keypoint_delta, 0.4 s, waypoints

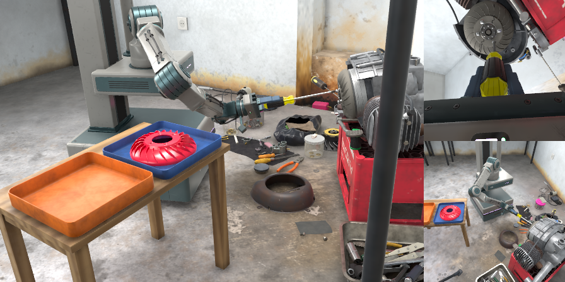R 212 580 1591, 98 -18 -12, 22 77 60, 31. Base. Camera 952, -2 42 91, 100 6 0

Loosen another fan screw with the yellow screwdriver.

R501500496502508505498493493 B500500500
